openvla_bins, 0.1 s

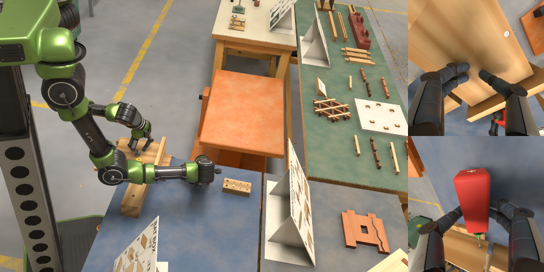R -34 177 1786, -21 46 86, -12 86 -49, 35, tips 0 -27 145, 12 26 146, -12 25 146. L -277 63 1819, -10 77 63, 78 -34 53, 15, tips 0 13 141, 12 -19 143, -12 -20 143. Base. Camera 2108, 9 -76 -64

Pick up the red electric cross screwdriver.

128 128 128 128 128 128 42 128 128 128 128 128 128 128 128 128 128 128 128 128 128 128 65 128 128 128 128 128 128 128 128 128 128 128 128
